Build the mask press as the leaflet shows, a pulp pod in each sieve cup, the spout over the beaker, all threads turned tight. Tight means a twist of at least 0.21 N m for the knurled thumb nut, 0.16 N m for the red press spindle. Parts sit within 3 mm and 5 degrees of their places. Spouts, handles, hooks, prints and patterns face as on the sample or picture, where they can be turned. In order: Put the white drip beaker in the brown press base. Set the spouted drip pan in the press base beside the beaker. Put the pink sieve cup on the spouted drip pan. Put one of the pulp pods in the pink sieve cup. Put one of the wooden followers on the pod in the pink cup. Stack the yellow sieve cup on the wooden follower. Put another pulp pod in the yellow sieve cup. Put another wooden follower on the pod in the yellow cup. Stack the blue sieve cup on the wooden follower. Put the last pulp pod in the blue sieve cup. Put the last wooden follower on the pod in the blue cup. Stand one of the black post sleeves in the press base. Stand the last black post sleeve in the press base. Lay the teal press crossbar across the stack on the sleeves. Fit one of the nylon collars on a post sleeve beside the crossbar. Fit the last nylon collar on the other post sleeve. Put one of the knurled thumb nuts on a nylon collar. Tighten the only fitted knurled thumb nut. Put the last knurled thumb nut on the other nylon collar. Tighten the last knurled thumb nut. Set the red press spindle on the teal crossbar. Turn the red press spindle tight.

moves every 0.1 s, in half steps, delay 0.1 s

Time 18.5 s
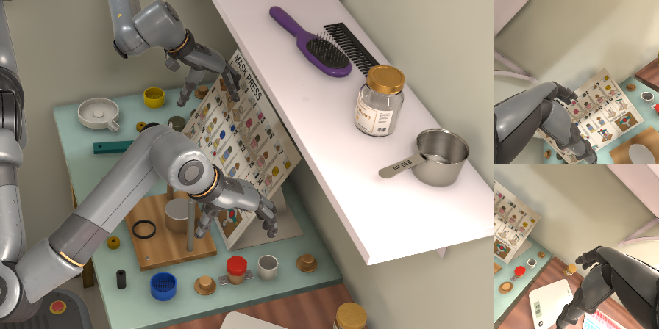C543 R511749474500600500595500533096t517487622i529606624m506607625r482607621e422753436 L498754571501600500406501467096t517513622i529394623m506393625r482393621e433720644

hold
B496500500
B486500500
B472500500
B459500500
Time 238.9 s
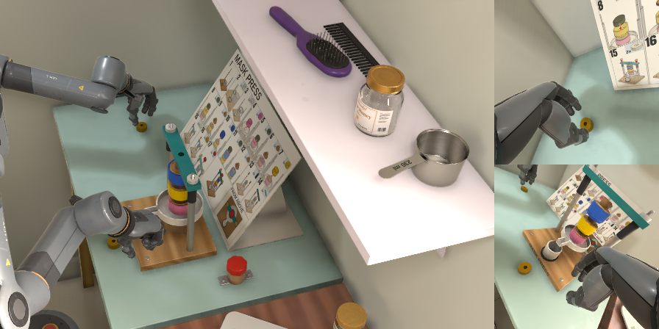C543 R466819519501600500573500568028t516524623i526570625m506569624r487540567e421746420 L455830644500600500447500415038t517480624i526426625m506426625r487460567e352767613

hold
hold
L500500500
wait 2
L500508500
L500518500
L500522500
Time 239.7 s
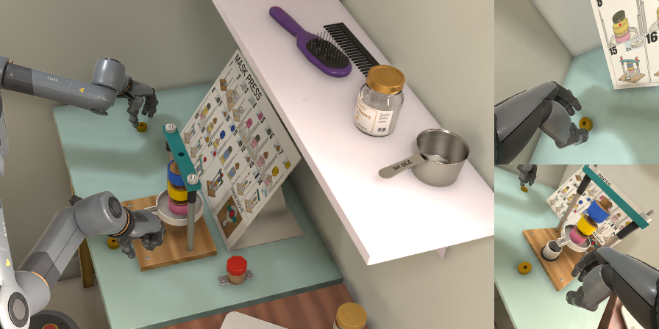C543 R466819519501600500573500568028t516524623i526570625m506569624r487540567e421746420 L455831644500600500447501415038t517480624i526426625m506426625r487460567e352767612

L500524500
L501522498
L501520498
L500510500501500498500
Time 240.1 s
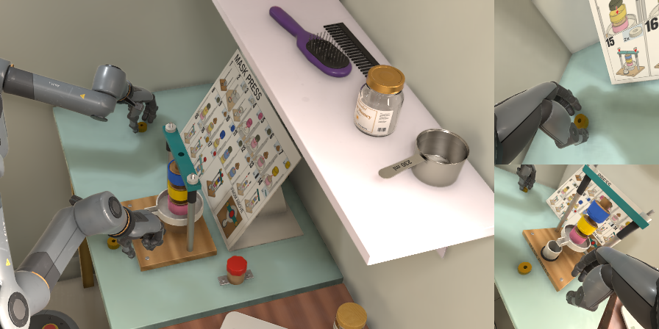C543 R466819519501600500573500568028t516524623i526570625m506569624r487540567e421746420 L455836644500600500447500415038t517480624i526426625m506426625r487460567e353768611

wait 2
L500502500t499499500
Lt499497500i500502500m500503500
Lt499492500i499508500m500508500
Lt500488500i499511500m500512500
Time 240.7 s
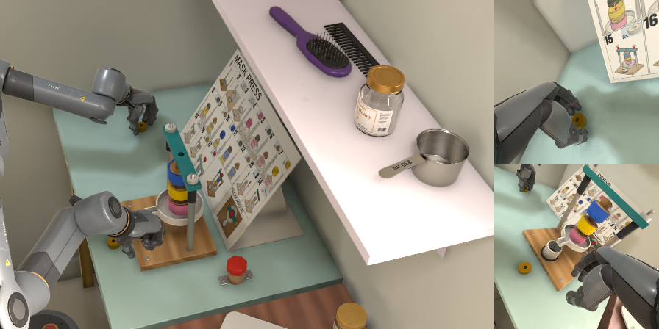C543 R466819518501600500573500568028t516524623i526570625m506569624r487540567e421746420 L455837644501600500447501415038t517480624i526426624m506426625r487460567e353768611

L499500502t500488500i499511500m500511500
Lt501496499i500501499m500502499r500500499
Lt501489496i500503498m500503497r500500497
L500502500t502479493i499508497m500507496
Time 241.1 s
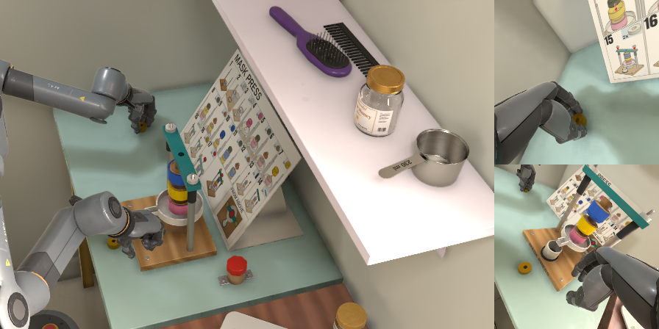C543 R466819518501600500573500568028t516524623i526570625m506569624r487540567e421746420 L455837644501600500447501415021t517473624i525435625m506436625r487460567e353768611

Lt502476492i499511497m500510496r500500497
Li499512497m500511496r500500497
Lt502478492i499513496m500512495r500500497
L500496500r500500497
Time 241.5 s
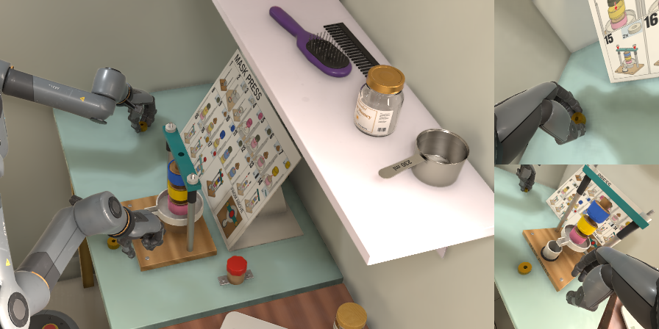C543 R466819519501600500573500568028t516524623i526570625m506569624r487540567e421746420 L455837644501600501447501415018t517470623i525435624m506435624r487460563e353768611

L500480500r500500497
L500458500e491492512
L501432498r500499497e487488516
L504412491500502500500e487488516
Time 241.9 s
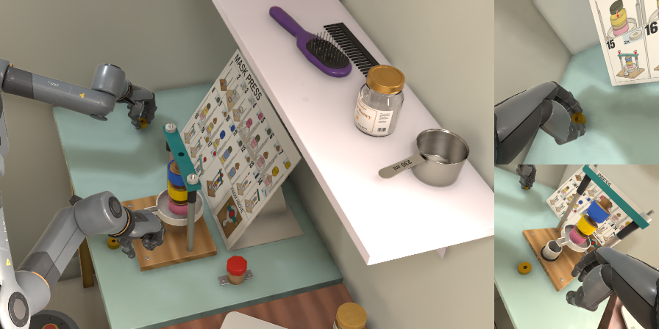C543 R466819519500600500573500568028t516524623i526570625m506569624r487540567e421746420 L455833644501600501447501415018t516470623i525435624m506435624r487460560e352768612

L509408471500510500500
L517414451499518502500r500499499
L525424432499526502500
L530432419500530500500
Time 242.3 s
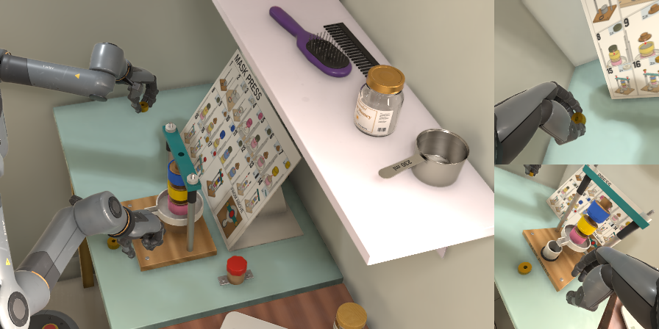C543 R466819519501600500573500568028t516524623i526570625m506569624r487540567e421746420 L457815638501600501441501419018t516470623i525435624m506435624r487459558e350766614

L530434415500530500500e519500512
L530434415500530500500e527500513
R500500500 L530434415500532500500e535500510
L530434415500532500500e543502506
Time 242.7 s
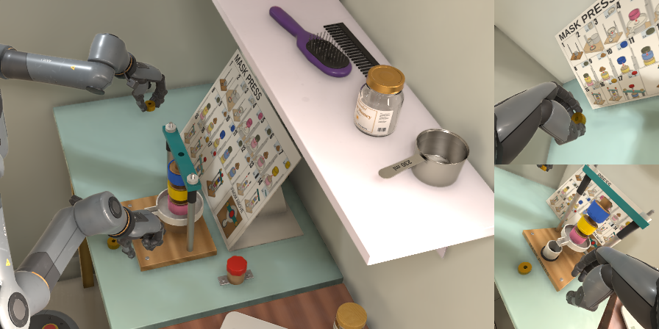C543 R466819519500600500573500568028t516524623i526570625m506569624r487540567e421746420 L463800620501600501425502434018t516470623i525435624m506435624r487458557e354766617

L530436415499532502500e552504506
L531436416497532501500e559504504
L532434416498532499500
L530434415498530499500
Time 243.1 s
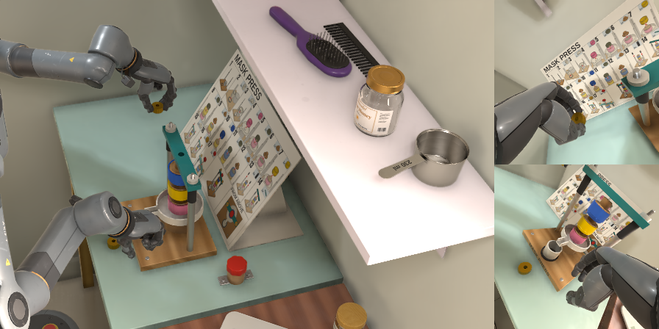C543 R466819519501600500573500568028t516524623i526570625m506569624r487540567e421746420 L469786602501600501412501453018t516470623i525435624m506435624r487458557e365766618

L530434415500530500500
L529436417500530500500
L524446430500526500500
L520462445499522502500
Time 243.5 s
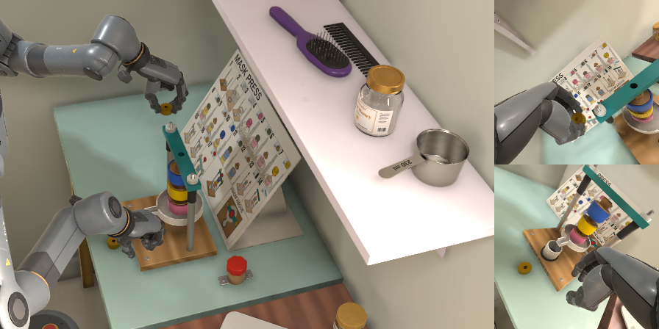C543 R466819519501600500573500568028t516524623i526570625m506569624r487540567e421746420 L476772583501600501403502474018t516470623i525435624m506435624r487458557e381766616

L511484466497514501500
L506502485498506499500
L501516496
L501520498
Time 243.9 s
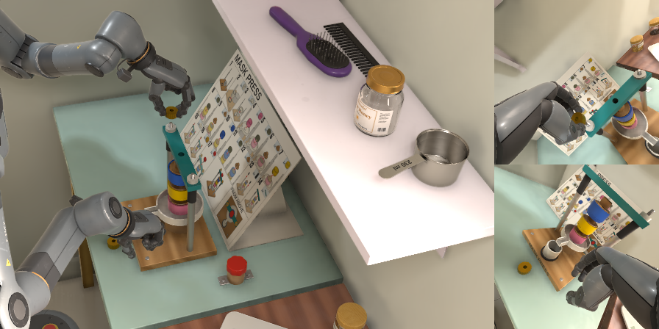C543 R466819518500600500573500568028t516524623i526570625m506569624r487540567e421746420 L478768575501600501401501485018t516470623i525435624m506435624r487458557e388766614

L498514499
hold
L500500500
hold
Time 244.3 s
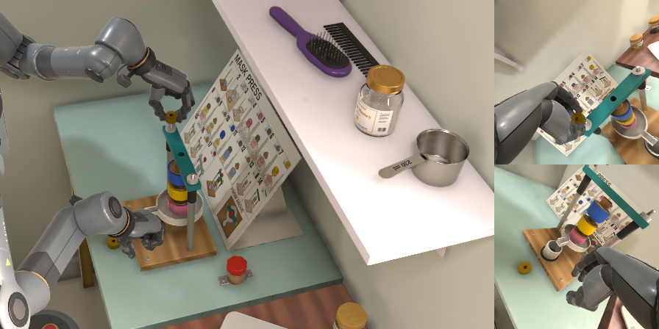C543 R466819519500600500573500568028t516524623i526570625m506569624r487540567e421746420 L478771575501600501401501485018t516470623i525435624m506435624r487458557e386766614

hold
L498504499
L496508499501500498500
L498510499
L500510500
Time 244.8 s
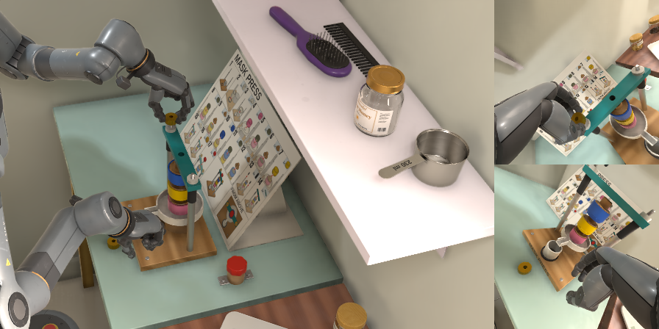C543 R466819519500600500573500568028t516524623i526570625m506569624r487540567e421746420 L478772575502600501401502485018t516470623i525435624m506435624r487458557e385766614

L500510500
L500508500
L500508500
L500508500
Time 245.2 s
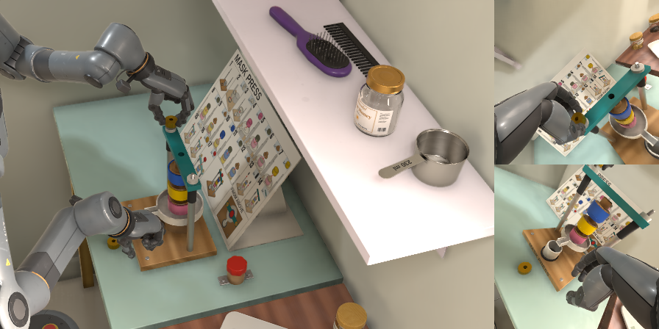C543 R466819519501600500573500568028t516524623i526570625m506569624r487540567e421746420 L478774575502600501401502485018t516470623i525435624m506435624r487458557e384766614

hold
L500504500
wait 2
L502504501t501489497i499507498m500506498
L504504501t500501500i500501500m500501500
Li500499500m500499500
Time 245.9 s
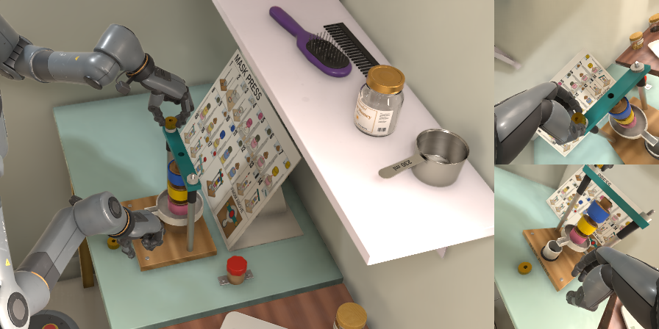C543 R466819518501600500573500568028t516524623i526570625m506569624r487540567e421746420 L478775575502600501401502485019t516470623i525435624m506436624r487458557e384767614

L506504502t500501500i500498500m500498500
L508504501t500501500i500497500m500497500
L508500501t500501500i500497500m500496500
L508500501t501507500i501491501m500491501r500501503
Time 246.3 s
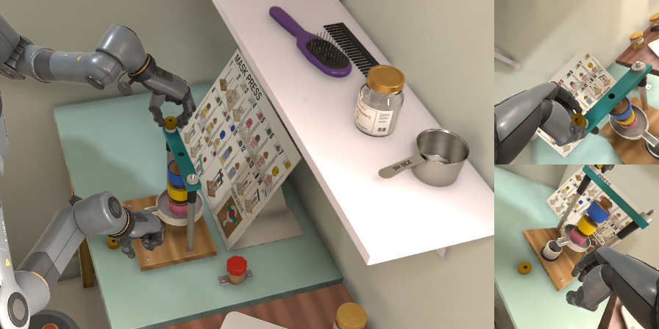C543 R466819519501600500573500568028t516524623i526570625m506569624r487540567e421746420 L479775575502600501401502485025t516475623i525434624m506434624r487458557e384767614

L510500502t501513500i501486501m500486501r500501505
L510500502t501520499i502482500m500482500r500501505
L507500503t501522499i502483500m500483500r500501506
L506500502499500502500t500512500i501489500r500501505
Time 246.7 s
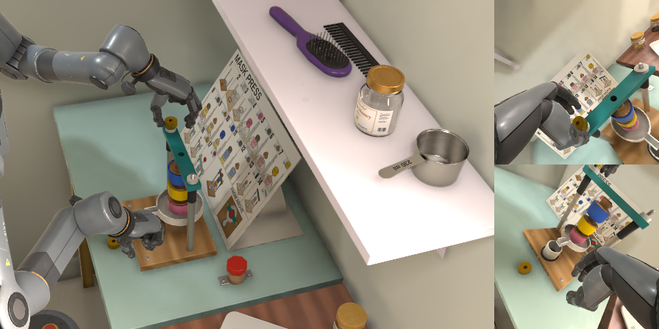C543 R466819519500600500573500568028t516524623i526570625m506569624r487540567e421746420 L481775575502600501401502485051t517488624i527420625m506420625r487459561e386766614

L506498502t500503500
L506498502e508494507
L508500501
L508500501
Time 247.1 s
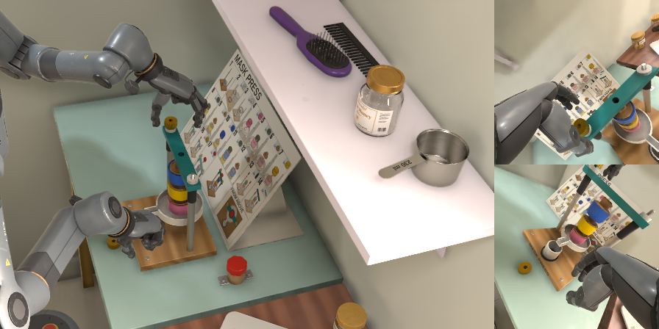C543 R466819518501600500573500568028t516524623i526570625m506569624r487540567e421746420 L482775576501600501401501485073t517499623i528409625m506409625r487460566e387766614

L506500500
hold
hold
hold
